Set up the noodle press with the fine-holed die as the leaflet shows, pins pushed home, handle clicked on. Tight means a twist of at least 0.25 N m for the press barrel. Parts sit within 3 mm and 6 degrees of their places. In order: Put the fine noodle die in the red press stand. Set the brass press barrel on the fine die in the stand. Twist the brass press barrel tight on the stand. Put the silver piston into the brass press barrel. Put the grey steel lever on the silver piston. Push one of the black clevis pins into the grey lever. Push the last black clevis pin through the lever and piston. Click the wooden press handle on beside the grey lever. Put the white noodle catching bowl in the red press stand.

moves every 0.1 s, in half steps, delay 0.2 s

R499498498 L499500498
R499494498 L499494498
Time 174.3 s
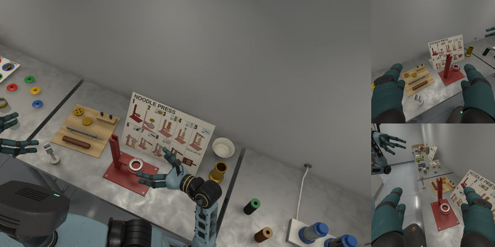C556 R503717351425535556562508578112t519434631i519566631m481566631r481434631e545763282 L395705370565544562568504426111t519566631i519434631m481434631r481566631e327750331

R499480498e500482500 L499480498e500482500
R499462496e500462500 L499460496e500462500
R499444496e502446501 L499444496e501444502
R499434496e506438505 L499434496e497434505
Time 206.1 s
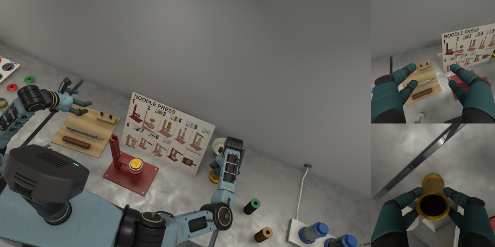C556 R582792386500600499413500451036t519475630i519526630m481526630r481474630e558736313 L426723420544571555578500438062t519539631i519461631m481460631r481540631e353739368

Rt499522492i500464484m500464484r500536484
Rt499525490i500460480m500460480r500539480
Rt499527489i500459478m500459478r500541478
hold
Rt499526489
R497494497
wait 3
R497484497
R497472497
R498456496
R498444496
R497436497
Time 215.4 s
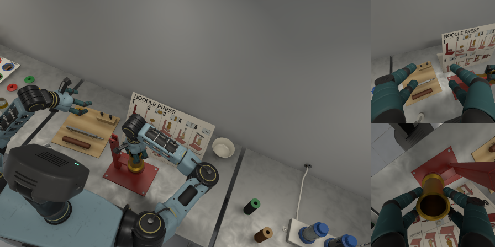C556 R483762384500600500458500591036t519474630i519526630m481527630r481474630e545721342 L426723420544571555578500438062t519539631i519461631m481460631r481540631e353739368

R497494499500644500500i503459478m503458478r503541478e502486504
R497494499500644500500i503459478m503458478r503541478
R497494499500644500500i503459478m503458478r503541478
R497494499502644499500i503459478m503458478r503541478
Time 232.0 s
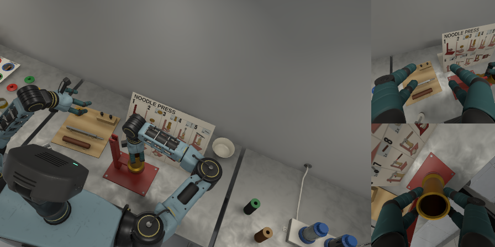C556 R483763384499600500508500400035t520475630i519526630m481527630r481473630e547713342 L426723420544571555578500438062t519539631i519461631m481460631r481540631e353739368

R498498495500644500500
R498498495500644500500
R498498495500644500500
R496498495500644500500e494502505
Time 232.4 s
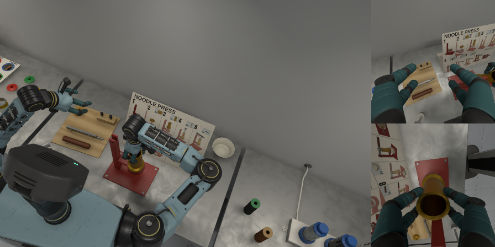C556 R483763384500600500434500424035t520475630i519526630m481527630r481473630e547715342 L426723420544571555578500438062t519539631i519461631m481460631r481540631e353739368

R496498495500644500500
R496498495500644500500
R496498495500644500500
R495498498500644500500
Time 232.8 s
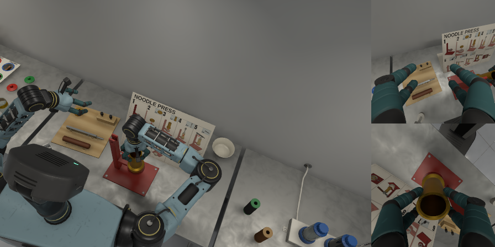C556 R483763384500600500400500494035t520475630i519526630m481527630r481473630e547715342 L426723420544571555578500438062t519539631i519461631m481460631r481540631e353739368

R495498498500644500500
R495498498500642500500
R495498498500642500500e495508502
R496498500500644500500
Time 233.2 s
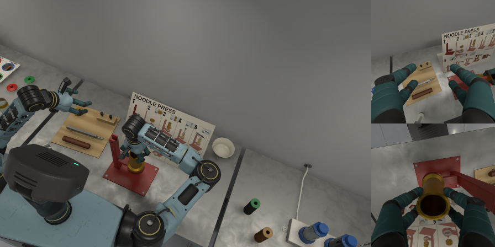C556 R483763384500600501426500568035t520475630i519526630m481527630r481473630e546718342 L426723419544571555578500438062t519539631i519461631m481460631r481540631e353739368

R496498500500644500500
R496498500501644502500
R497498499501644502500
R497498499501644502500e497512499
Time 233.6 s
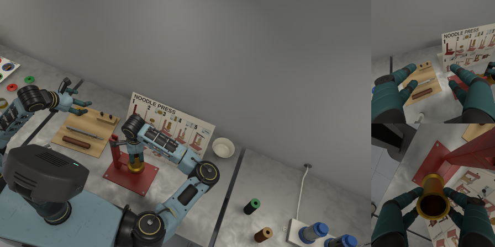C556 R483763384501600500497500600035t520475630i519526630m481527630r481473630e545719342 L426723419544571555578500438062t519539631i519461631m481460631r481540631e353739368

R498498501500644500500
R498498501500644500500
R498498501501644502500
R500498500501644502500e497510499
